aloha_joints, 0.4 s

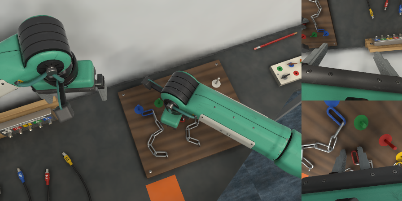R joints 83 47 -89 102 -96 87 -8, 589 -240 12, 0 0 -100, 89 -45 0, 27. L joints 97 14 -73 86 -84 109 -106, 578 -6 246, 0 0 -100, 0 100 0, 110. Torso joints 536. Camera 327 -156 848, 36 -2 -93, -6 -100 0
[1.698, 0.236, -1.274, 1.497, -1.468, 1.904, -1.845, 1.00, 1.456, 0.824, -1.560, 1.778, -1.669, 1.511, -0.146, 0.24, 0.536]

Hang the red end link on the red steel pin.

[1.698, 0.236, -1.274, 1.496, -1.468, 1.904, -1.846, 1.00, 1.453, 0.849, -1.559, 1.783, -1.668, 1.509, -0.191, 0.24, 0.536]
